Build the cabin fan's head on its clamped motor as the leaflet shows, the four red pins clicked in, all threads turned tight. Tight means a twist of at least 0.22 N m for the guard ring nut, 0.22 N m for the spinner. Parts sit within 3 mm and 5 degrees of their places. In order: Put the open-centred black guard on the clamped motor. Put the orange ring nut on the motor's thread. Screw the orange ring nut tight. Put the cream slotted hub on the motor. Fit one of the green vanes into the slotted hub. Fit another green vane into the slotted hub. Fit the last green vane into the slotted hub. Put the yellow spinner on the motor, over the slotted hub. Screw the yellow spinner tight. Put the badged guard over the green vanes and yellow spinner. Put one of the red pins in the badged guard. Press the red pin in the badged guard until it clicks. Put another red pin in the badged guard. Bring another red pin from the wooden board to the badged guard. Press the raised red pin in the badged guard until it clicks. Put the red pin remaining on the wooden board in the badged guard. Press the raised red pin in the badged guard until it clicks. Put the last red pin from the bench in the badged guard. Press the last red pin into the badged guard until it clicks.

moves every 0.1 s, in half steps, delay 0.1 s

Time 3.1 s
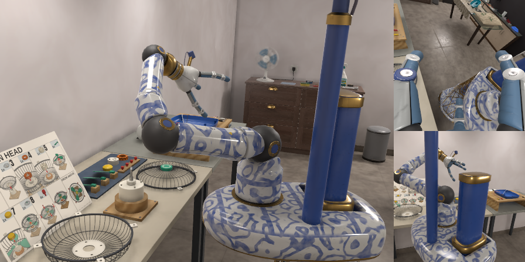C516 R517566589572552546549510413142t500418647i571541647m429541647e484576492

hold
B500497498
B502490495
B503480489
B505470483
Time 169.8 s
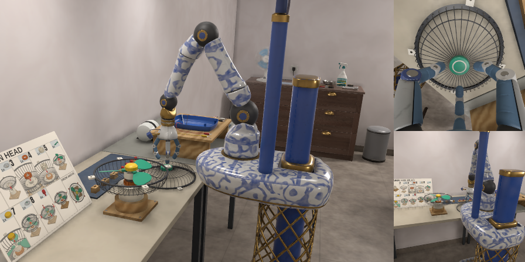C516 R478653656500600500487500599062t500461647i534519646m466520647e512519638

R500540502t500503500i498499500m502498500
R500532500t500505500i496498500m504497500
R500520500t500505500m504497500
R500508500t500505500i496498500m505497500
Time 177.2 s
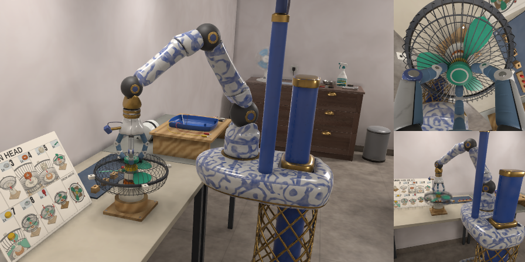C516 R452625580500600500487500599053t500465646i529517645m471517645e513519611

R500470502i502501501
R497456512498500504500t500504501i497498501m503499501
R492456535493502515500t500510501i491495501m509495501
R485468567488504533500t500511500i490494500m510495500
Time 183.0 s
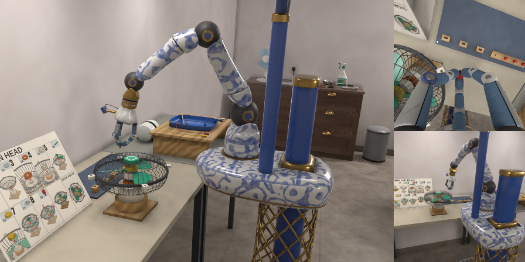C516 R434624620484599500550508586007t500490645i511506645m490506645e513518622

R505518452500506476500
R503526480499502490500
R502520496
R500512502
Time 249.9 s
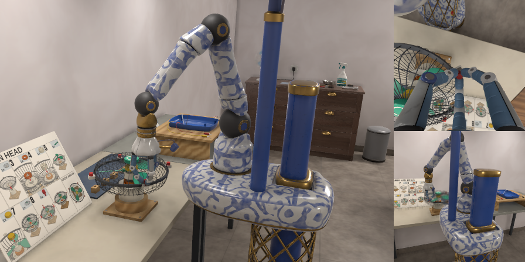C516 R469631548501600500446500416008t500489646i510506646m489506646e519511576

R500508500
R500508500
hold
hold
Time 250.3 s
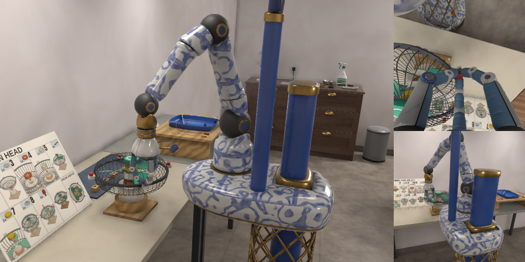C516 R469632548501600500446500416008t500489646i510506646m489506646e518512576

hold
Rt500507497i491495495m510494495
Rt500501500i499500500m501500500
R500500500t500499500i501500500m499500500
Rt500498500i501501500m499501500
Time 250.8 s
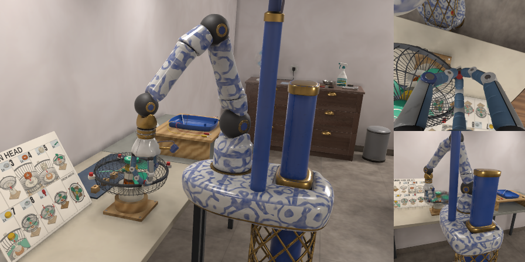C516 R469632548501600500446500416009t500488646i511506646m489506646e518512576

R500496500t500498499i502501499m499501499
R500488500t500497500i502501500m498501500
R500480500i503501500m498501500
R500478500t500498500i502501500m498501500
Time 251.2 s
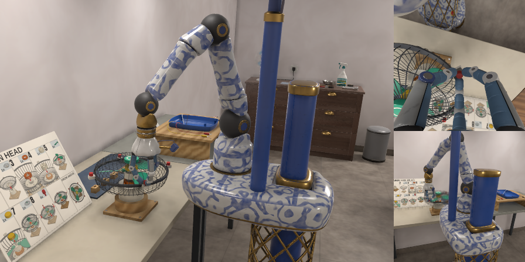C516 R469631548501600500446500416014t500485646i513507646m487508646e519511576

R500482500t500498500i502501500
R500488500m499501500
R500494500t500498501i501501501
R500496500
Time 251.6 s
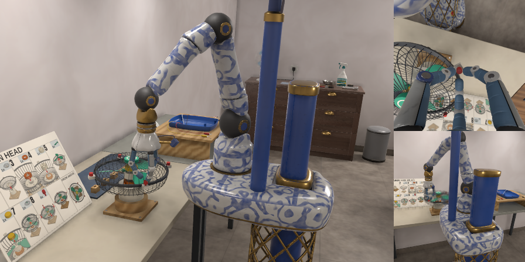C516 R469627548501600500446500416019t500483646i515508646m485509646e521510578

hold
hold
hold
R500502500t500506500i495497500m504498500
R498504500502498500500
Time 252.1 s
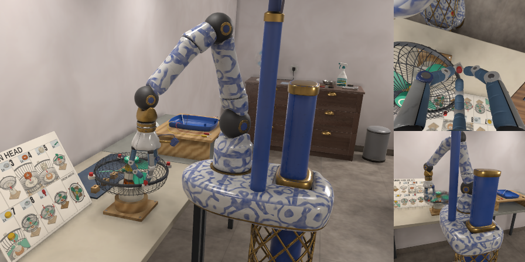C516 R469627548501600500446500416020t500482647i516509647m485509646e521510578

R498504502t500506500i495497500
R500504500t500506499i495497499m504497500
R500504500t500505499i495497499m504497500
R500504500t500505500i495497500
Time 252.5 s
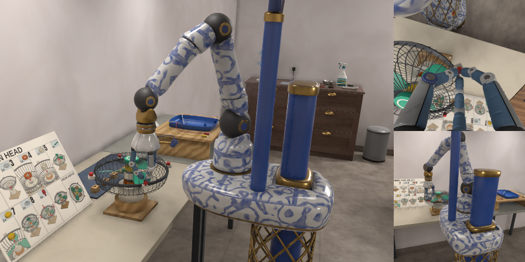C516 R469628548501600501447501415007t500490646i510505647m489506647e520511577

Rt500504500i496498500m504498500
R500504500t500504500i496498500m504498500
R500506500m505498500
R500506500t500503499i496497498m503498498
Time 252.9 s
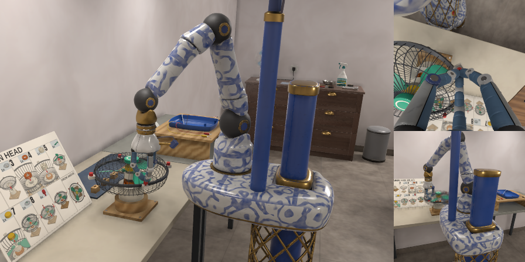C516 R468629548501600501447501415000t500493647i507504648m492505647e520511577

R502508502t500505497i493496496m506497496
R502512502t500509495i488493493m510494493
R500516502t500510495i487492492m511493493
R498518502500500500500t500510495i486492492m512493493e493506488
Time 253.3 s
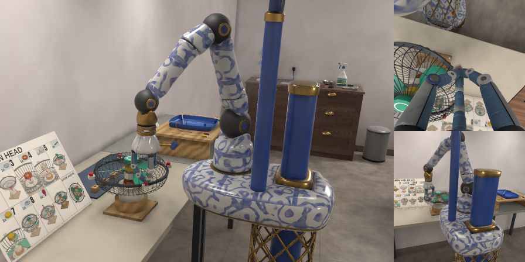C516 R469630548501600501447501415000t500494647i507504647m493504646e519511577

R498518502t500511494i485491491m513492492
Rt500512494i484491490m514492491
Rt500513493i484490489m515491490
R502510500i483489488m516490489
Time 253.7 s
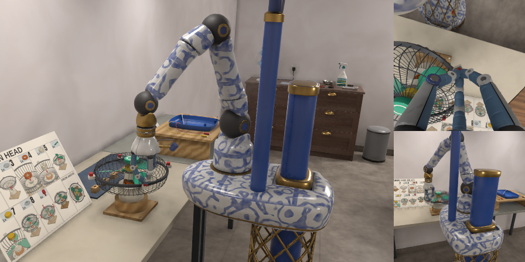C516 R468631548500600500447500415000t500494647i506504647m493504647e519511576

Rt500514493i482489488m517490489
Rt500514492m518490488
hold
R502512500
hold
R502504500
R502494500
R502478500
R500460500m517490489
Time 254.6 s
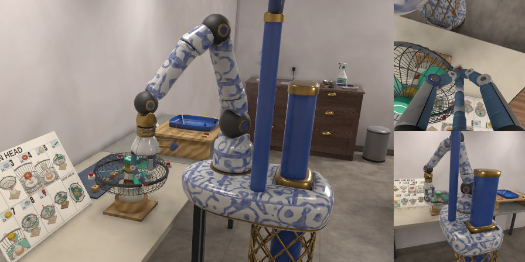C516 R468631548501600500447501415000t500494646i506504647m493505647e519511576

R500454502t500502497i493495493m506496494
R498452500498500502500t500482500i512506499m488506499
R492448495495500510500t500472500i526514499m475514500
R485446489489500517500i526515501m475515502
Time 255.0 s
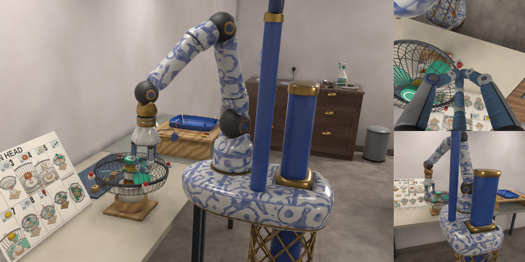C516 R468621548500600500447500415001t500491646i507504646m492504645e525509580

R479446485486500523500t500482500
R473446484484500527500
R471446482484500529500
R469448482484500529500
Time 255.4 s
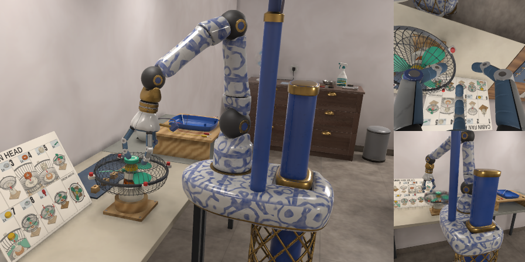C516 R463610545484598490448483416057t500464646i532518647m469518647e534508586

R467452480484498527500
R467458480484498525500
R471468482485500521500
R477478486491500517500
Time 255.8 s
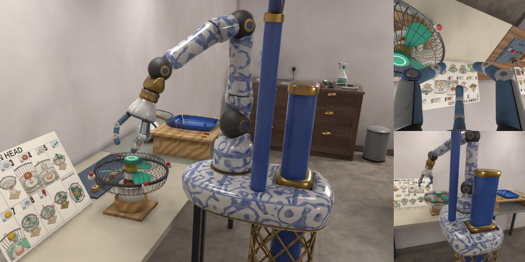C516 R456599540465591479454464419059t500463646i533519647m468519647e541507591

R483492491495500510500
R490502495
hold
R500504500
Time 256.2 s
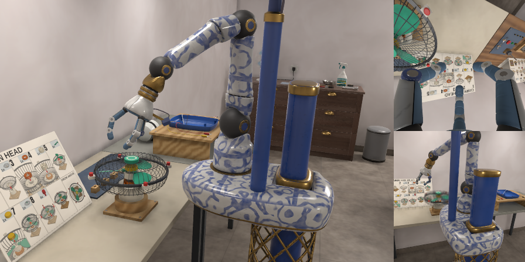C516 R452597538457587475457456421059t500463646i533519647m468519647e542507591

hold
hold
hold
hold
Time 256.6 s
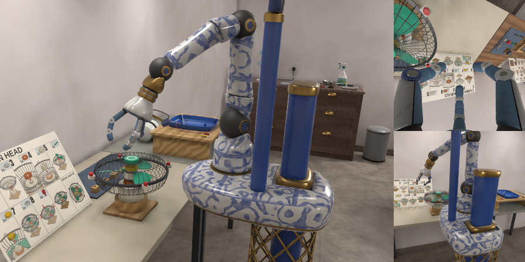C516 R452597538457587475457456421059t500463646i533519647m468519647e541507591

hold
hold
hold
hold
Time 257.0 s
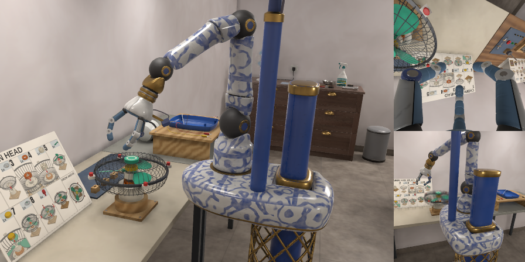C516 R452597538457587475457456421059t500463646i533519647m468519647e541507591

hold
hold
hold
hold
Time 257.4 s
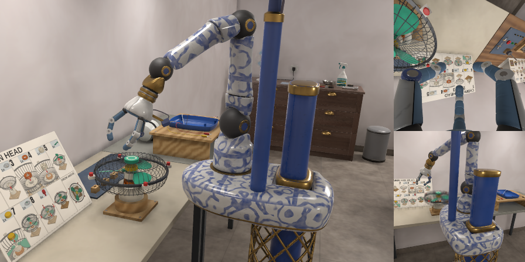C516 R452597538457587475457456421059t500462646i533519647m468519647e541507591

done
